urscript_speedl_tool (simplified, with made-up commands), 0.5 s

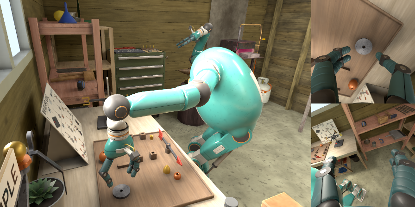R 196 164 1566, -82 50 -29, -21 21 95, 126, tips 0 -75 146, 12 74 147, -12 74 147. L -98 456 515, 0 100 0, -75 1 -66, 60, tips 0 39 145, 12 -38 147, -12 -38 147. Base. Camera 525, 1 37 93, 100 -2 0

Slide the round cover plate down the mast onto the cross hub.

right: speedl(in_tool([0.000, 0.000, 0.000, 0.00, 0.00, 0.00]), a=5)
right: rq_move(0)
right: set_thumb([0.000, 0.000, 0.000])
right: set_index([0.000, 0.000, 0.000])
right: set_middle([0.000, 0.000, 0.000])
left: speedl(in_tool([0.004, 0.008, 0.069, -0.01, 0.01, 0.02]), a=5)
left: rq_move(134)
left: set_thumb([0.000, 0.000, 0.000])
left: set_index([0.000, 0.000, 0.000])
left: set_middle([0.000, 0.000, 0.000])
set_base([0.000, 0.000, 0.000])
